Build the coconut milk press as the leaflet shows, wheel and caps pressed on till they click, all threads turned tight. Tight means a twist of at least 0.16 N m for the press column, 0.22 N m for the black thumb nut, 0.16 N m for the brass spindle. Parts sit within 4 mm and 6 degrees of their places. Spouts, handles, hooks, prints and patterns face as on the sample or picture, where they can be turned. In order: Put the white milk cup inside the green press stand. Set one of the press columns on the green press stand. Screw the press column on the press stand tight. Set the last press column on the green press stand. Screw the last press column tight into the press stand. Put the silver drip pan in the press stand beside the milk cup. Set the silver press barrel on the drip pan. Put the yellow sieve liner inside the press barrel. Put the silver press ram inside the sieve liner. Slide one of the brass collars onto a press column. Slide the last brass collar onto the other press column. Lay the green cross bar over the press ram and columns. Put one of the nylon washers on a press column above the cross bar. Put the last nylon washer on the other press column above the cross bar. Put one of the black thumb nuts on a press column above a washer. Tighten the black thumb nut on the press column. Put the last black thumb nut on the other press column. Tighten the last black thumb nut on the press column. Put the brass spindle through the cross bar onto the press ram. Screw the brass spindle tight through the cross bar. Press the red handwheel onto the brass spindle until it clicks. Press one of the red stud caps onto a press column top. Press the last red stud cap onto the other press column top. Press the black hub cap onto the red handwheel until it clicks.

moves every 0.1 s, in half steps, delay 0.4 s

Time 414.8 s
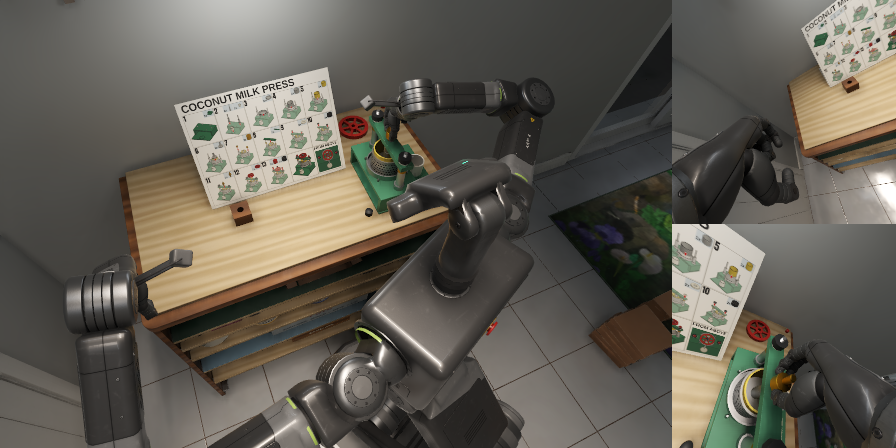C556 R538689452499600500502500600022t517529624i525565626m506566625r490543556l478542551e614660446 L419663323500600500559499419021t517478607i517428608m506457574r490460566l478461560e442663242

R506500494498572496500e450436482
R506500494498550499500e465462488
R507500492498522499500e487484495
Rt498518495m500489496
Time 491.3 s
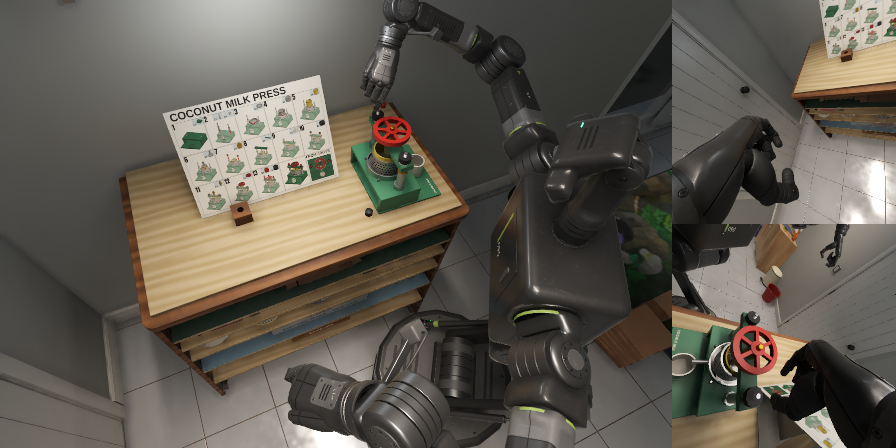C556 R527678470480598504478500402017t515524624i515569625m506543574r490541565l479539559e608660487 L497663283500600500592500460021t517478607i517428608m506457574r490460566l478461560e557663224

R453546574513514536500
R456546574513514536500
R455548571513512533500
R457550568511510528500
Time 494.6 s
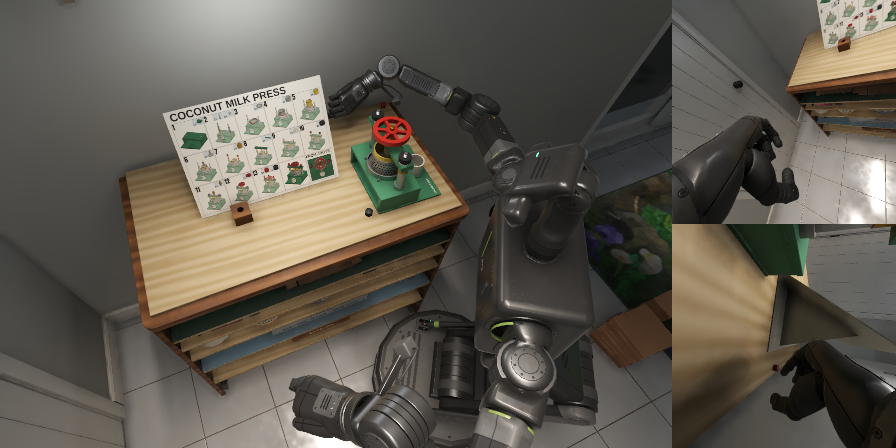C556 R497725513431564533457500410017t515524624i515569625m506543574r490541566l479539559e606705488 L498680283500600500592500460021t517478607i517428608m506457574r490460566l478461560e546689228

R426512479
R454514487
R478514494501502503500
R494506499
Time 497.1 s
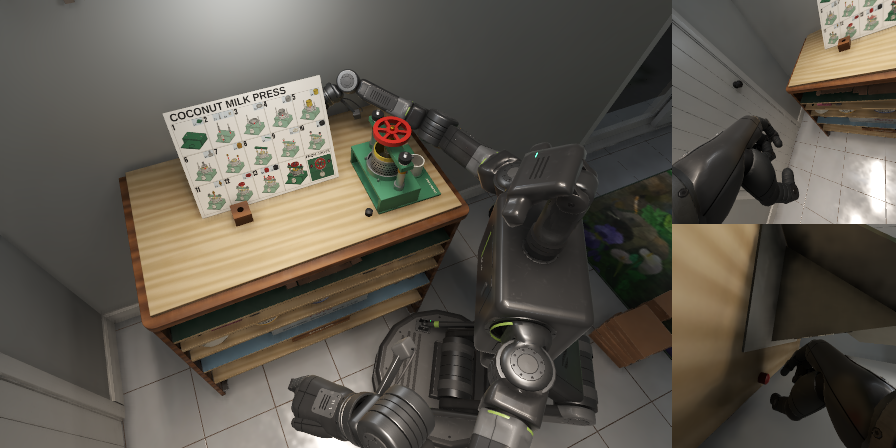C556 R467730505430563534456500410017t515524624i515569625m506543574r490541566l479539559e577711479 L497680283500600500592500460021t517478607i517428608m506457574r490460566l478461560e546689228

R503514499
R502506501
hold
hold
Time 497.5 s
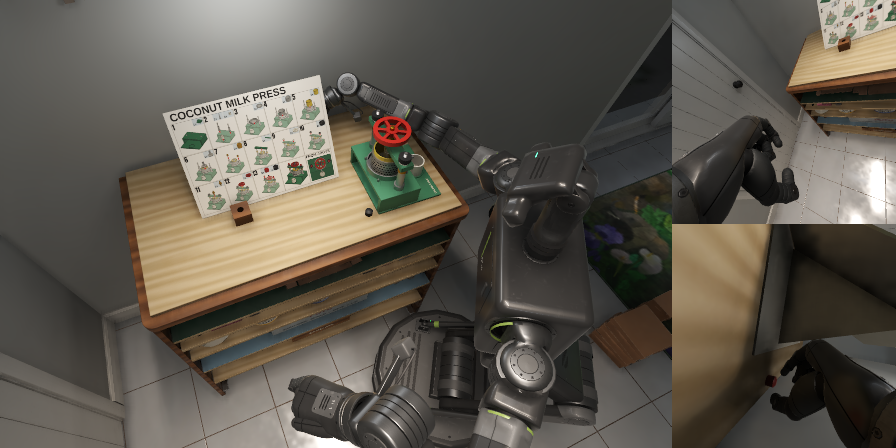C556 R468734505430563534457500410017t515524624i515569625m506543574r490541566l479539559e578713479 L497680283500600500592500460021t517478607i517428608m506457574r490460566l478461560e546689228

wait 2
R500498500t500504500i500496500
R498500499
R498500499t500504500i500496500
Rt500504500i500496500
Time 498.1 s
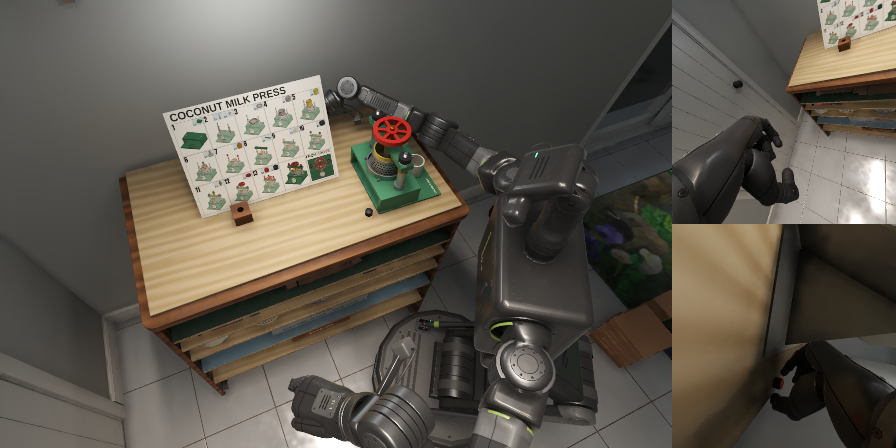C556 R468736505430563534457500410017t515524624i515569625m506543574r490541566l479539559e578714479 L497680283500600500592500460021t517478607i517428608m506457574r490460566l478461560e546689228

Ri500496500
Rt500503500i500496500
Rt500503500i501496500
Rt500504500i501496500
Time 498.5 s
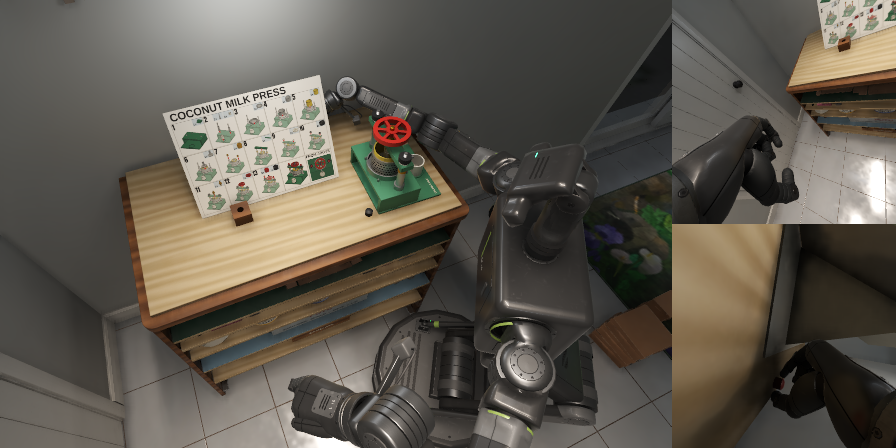C556 R467737505430563534457500410012t515528624i515566625m506543574r490541566l479539559e577714479 L497680283500600500592500460021t517478607i517428608m506457574r490460566l478461560e546689228

Rt499500500i500499500
Rt500506498i500493498m500500499r500500499l500500499
Rt501513496i501487495m500500497r500500497l500500497
Rt502517495i503484494l501500497
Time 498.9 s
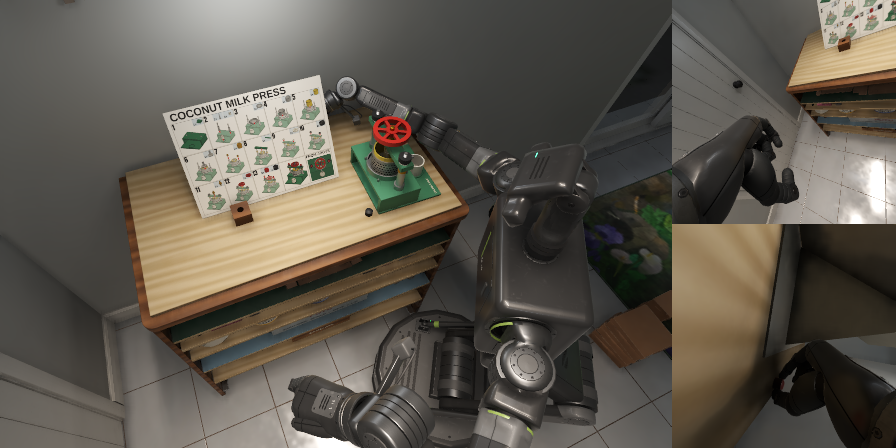C556 R467737505430563534457500410006t515531624i516561626m506543574r490541566l479539559e577714479 L497680283500600500592500460021t517478607i517428608m506457574r490460566l478461560e546689228

R503494499m500500497r500500497
R503490499t502517495i503485495m500500497r500500497l501501498
R503482499m500500497l500500498
R508474498m500500497r500500497l500500498
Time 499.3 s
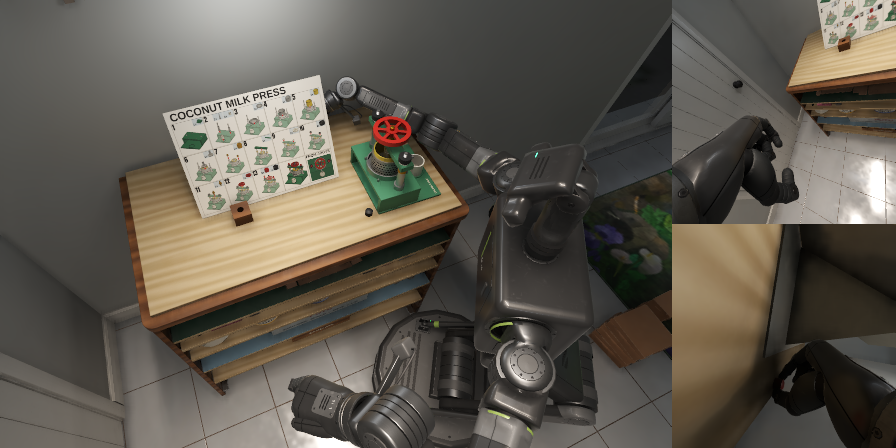C556 R467737505430563534457500410005t515532624i516560625m506543573r490541564l479539557e577714479 L497680283500600500592500460021t517478607i517428608m506457574r490460566l478461560e546689228

R526458495m500500497r500500497l500500498e531484519
R546444493500498500500
R563436489500488500500t502515495i501483494m500500497r500501498l500501498
R572434485500476500500
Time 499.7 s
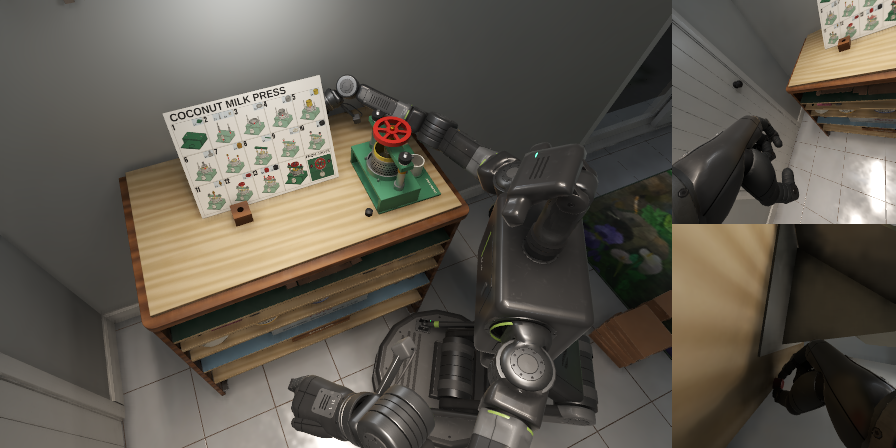C556 R468734505430563534457501410004t515533624i517560625m506544569r490541560l479539555e578713479 L497680283500600500592500460021t517478607i517428608m506457574r490460566l478461560e546689228

R574434481500468500500t503515495i502484494m500500497r499501498
R573436476499462502500
R569438471499460502500m500501498r499501499l500501499
R562438470498462499500
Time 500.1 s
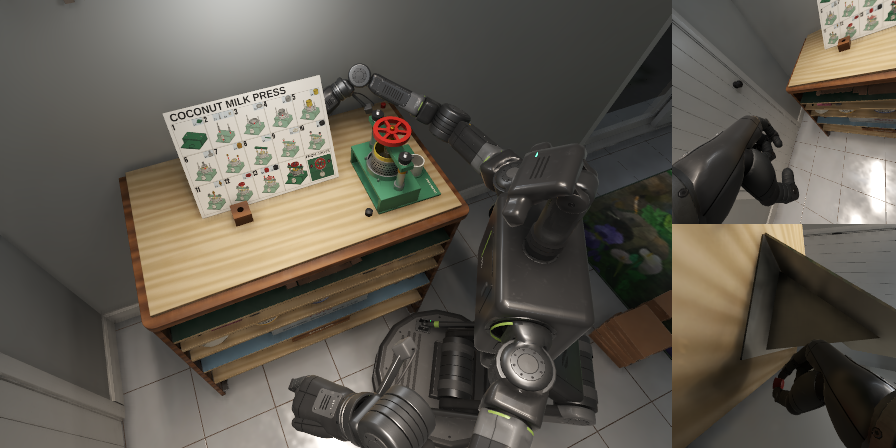C556 R480721502428563528464501407004t515533624i515560625m507544565r491541558l479540552e589708485 L497680283500600500592500460021t517478607i517428608m506457574r490460566l478461560e546689228

R556438466498462499500
R548438459500462500500e493476503
R539438451500464500500e486476501
R531436444500466500500e476480497
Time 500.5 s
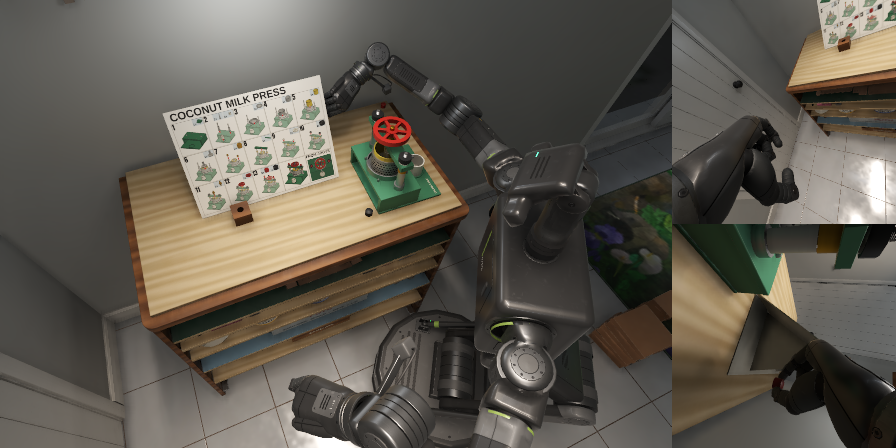C556 R493710497423563510488501401004t517533624i516560625m507544563r490542556l478541551e594705487 L497680283500600500592500460021t517478607i517428608m506457574r490460566l478461560e546689228

R524436437498472499500e477482496
R520438432498482499500t500516495r500501499
R519440425500490500500
R518448420
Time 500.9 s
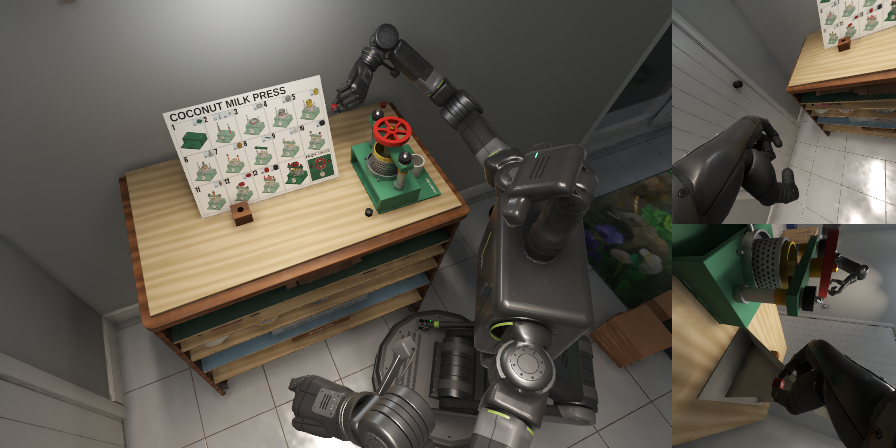C556 R502696487423563489514501401005t517533624i516560625m507545563r490542556l478541551e593700487 L497680283500600500592500460021t517478607i517428608m506457574r490460566l478461560e546689228

R519454414
R519462411
R519468406
R516474407e500494500
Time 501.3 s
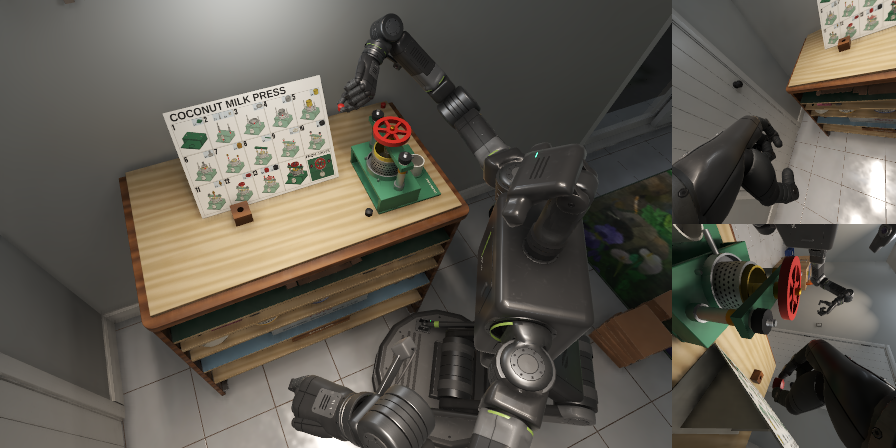C556 R506684471425563480526501403005t516533624i516560625m507545563r490543556l478542551e590697487 L497680283500600500592500460021t517478607i517428608m506457574r490460566l478461560e546689228

R515480413
R515486425
R511492446
R505494468
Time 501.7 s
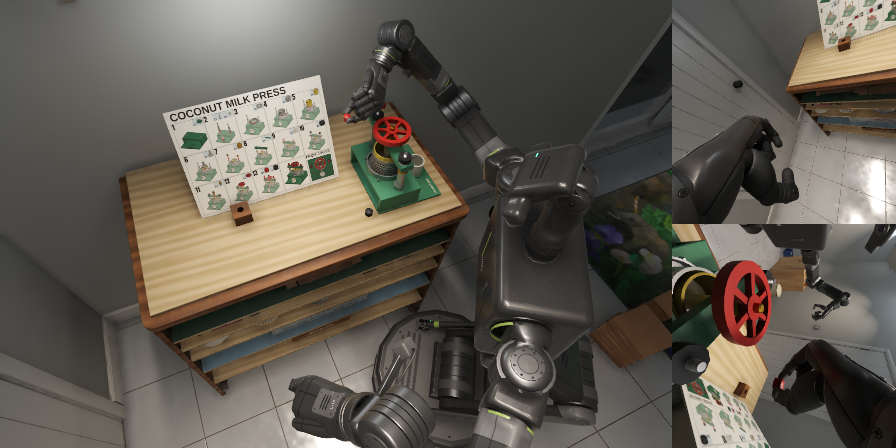C556 R510676449425563480526501403005t516533624i516560625m507545563r490543556l478542551e590696487 L497680283500600500592500460021t517478607i517428608m506457574r490460566l478461560e546689228

R502496485
hold
hold
hold
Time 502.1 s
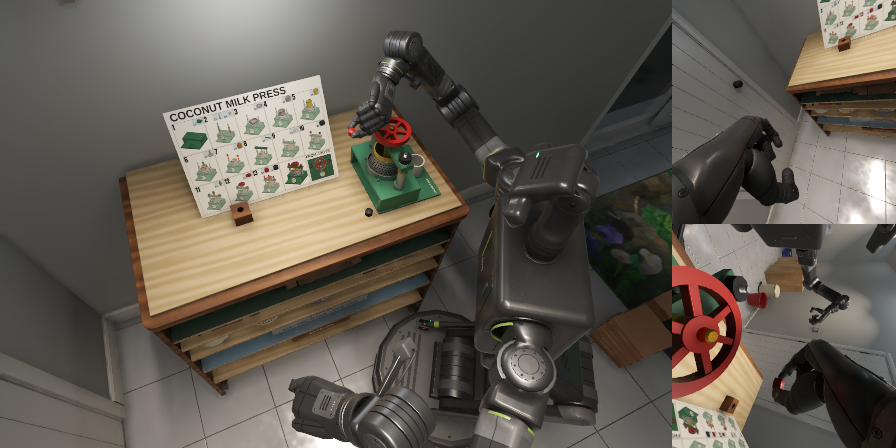C556 R512674436425563480526501403005t516533624i516560625m507545563r490543556l478542551e588696486 L497680282500600500592500460021t517478607i517428608m506457574r490460566l478461560e546689228

hold
hold
R501500503
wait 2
R500498500
hold
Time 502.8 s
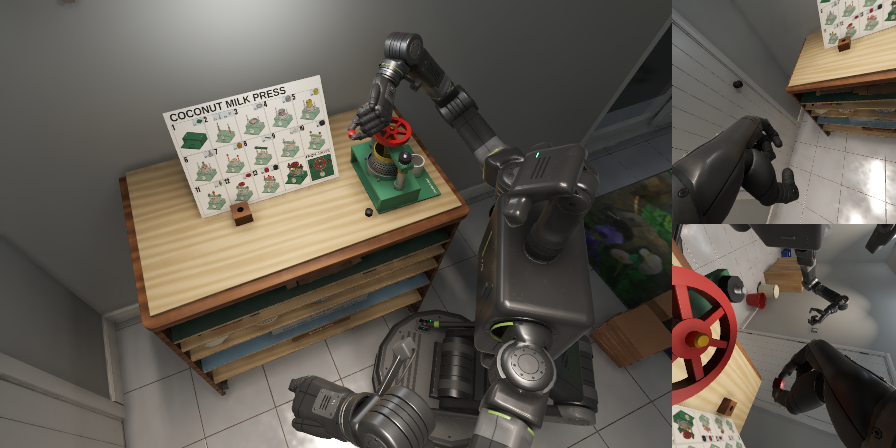C556 R512674436425563480526500403005t516533624i516560625m507545563r490543556l478542551e588696486 L497680282500600500592500460021t517478607i517428608m506457574r490460566l478461560e546689228

B500500499
B497498489
B492494472
B487490455
B484488445
B484488446
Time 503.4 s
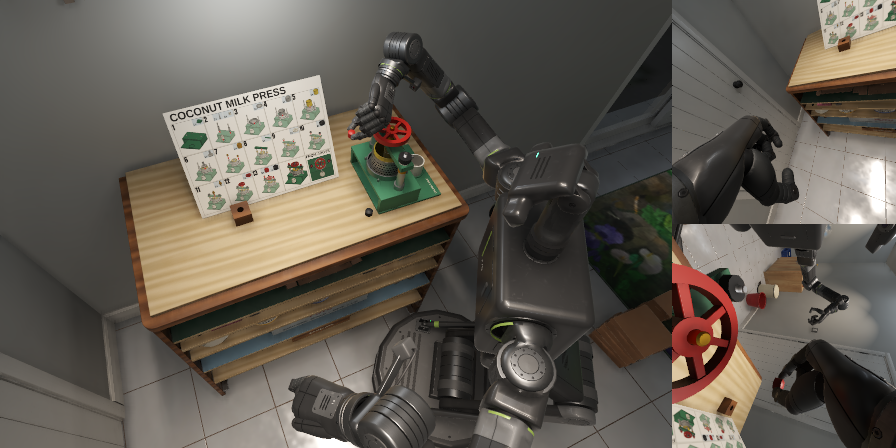C556 R512674436425563480526500403005t516533624i516560625m507545563r490543556l478542551e588696486 L497680283500600500592500460021t517478607i517428608m506457574r490460566l478461560e546689228

B486490454
B491494470
hold
hold
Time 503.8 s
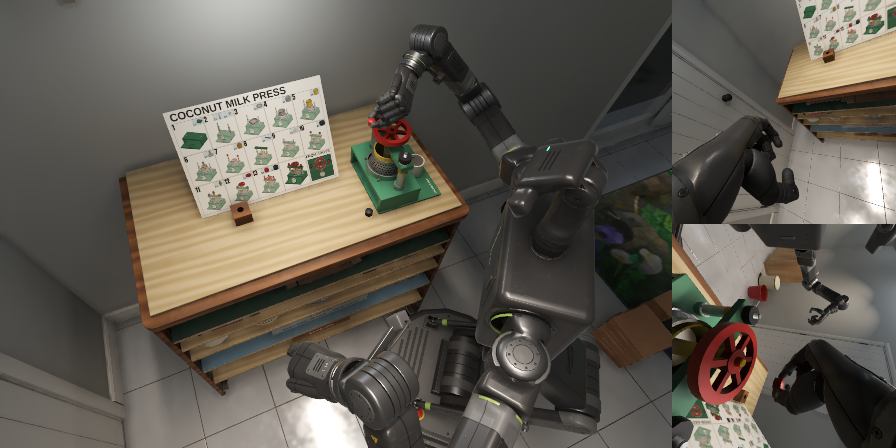C556 R532674452423563491512500401004t516533624i516560625m507545563r490543556l478542551e618696491 L496680302500600500585500448021t517478607i517428608m506457574r490460566l478461560e535689242

hold
hold
hold
hold
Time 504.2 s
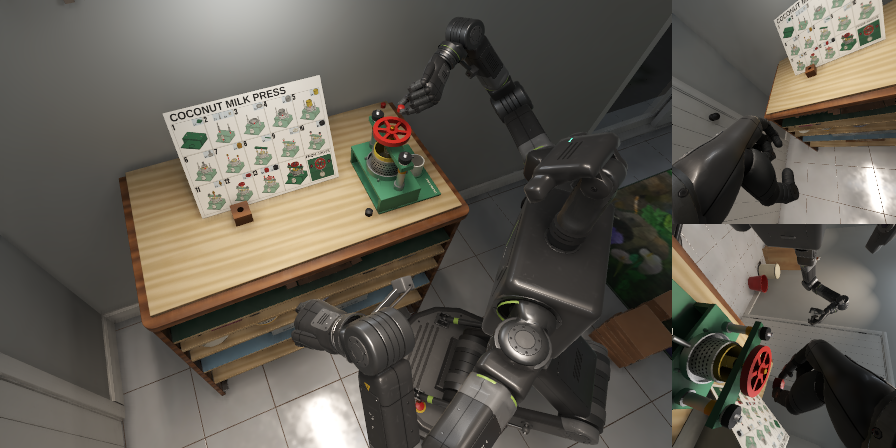C556 R544674458422563496505500400004t516533624i516560625m507545563r490543556l478542551e628696491 L496680312500600500581500442021t517478607i517428608m506457574r490460566l478461560e532689247

hold
hold
hold
R502500492
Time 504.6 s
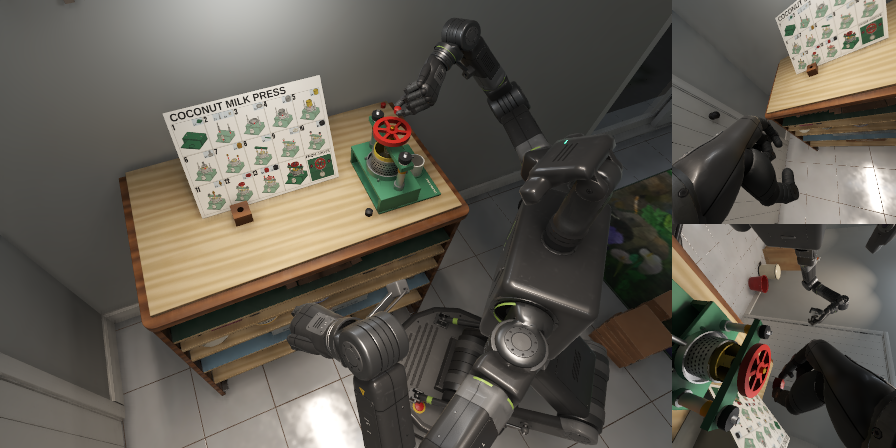C556 R542674458422563496505500400004t516533624i516560625m507545563r490543556l478542551e627696491 L495680311500600500581500442021t517478607i517428608m506457574r490460566l478461560e532689247

R505502480
R509506461
R512510444
R515516428
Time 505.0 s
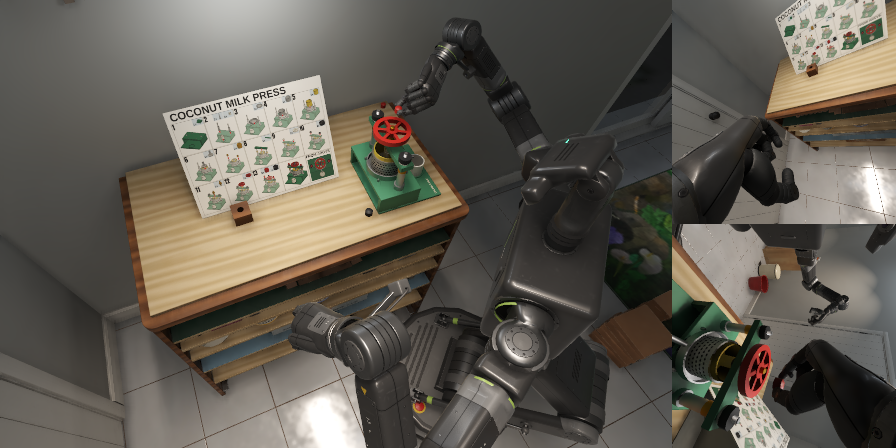C556 R542674458422563496505500400004t516533624i516560625m507545563r490543556l478542551e627696491 L496680311500600500581500442021t517478607i517428608m506457574r490460566l478461560e532689247

R516518419
R514520427
R510520441
R507518465
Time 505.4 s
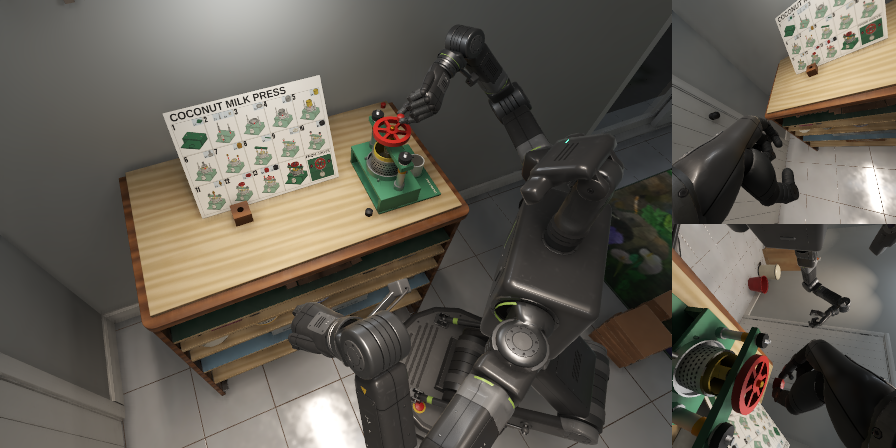C556 R544676448422563496505501400004t516533624i516560625m507545563r490543556l478542551e629697491 L496680311500600500581500442021t517478607i517428608m506457574r490460566l478461560e532689247

R505514484
R502508497
hold
hold
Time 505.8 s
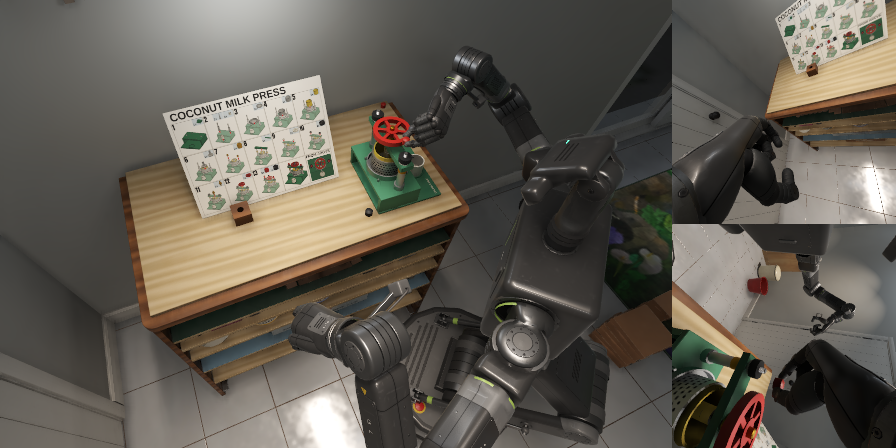C556 R546680435422563497505501400004t516533624i516560625m507545563r490543556l478542551e628698491 L496680311500600500581500442021t517478607i517428608m506457574r490460566l478461560e532689247

hold
hold
hold
hold
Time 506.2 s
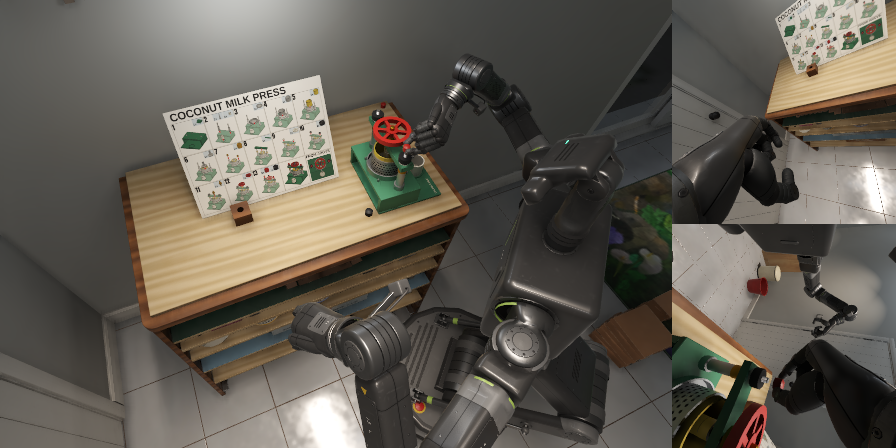C556 R547682433422563496505500400004t516533624i516560625m507545563r490543556l478542551e629699491 L496680311500600500581500442021t517478607i517428608m506457574r490460566l478461560e532689247

hold
R503504499498500499500
R503510499e513500501
R503512502
R503510502
R502510501
R500512500
R500510500
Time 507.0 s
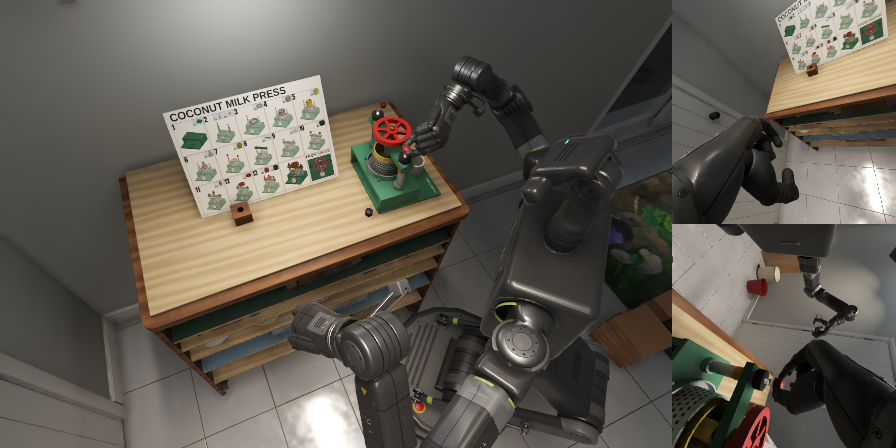C556 R547684432423563496505500400004t516533624i516560625m507545563r490543556l478542551e630699491 L496680311500600500581500442021t517478607i517428608m506457574r490460566l478461560e532689247

R500506500
R502504501
hold
R502500501498500499500t502513495i502487495
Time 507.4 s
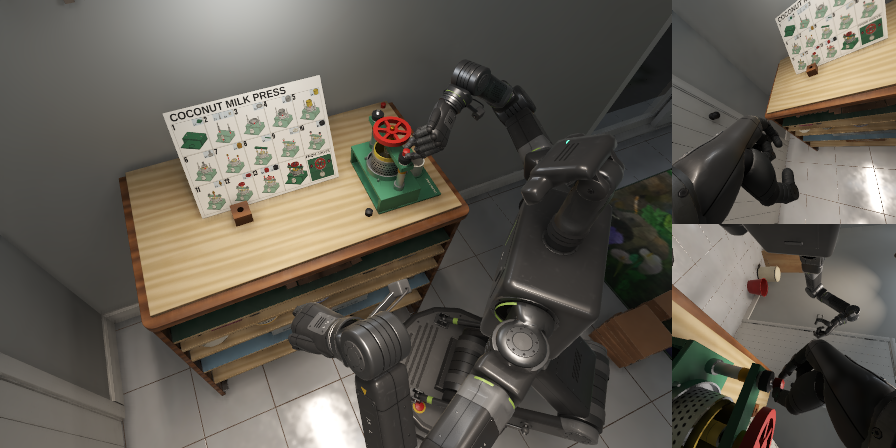C556 R547687432423563496505500400004t516533624i516560625m507545563r490543556l478542551e632700491 L496680311500600500581500442021t517478607i517428608m506457574r490460566l478461560e532689247

Rt502511496i502488496
R500500500t502506498i501493498
hold
hold
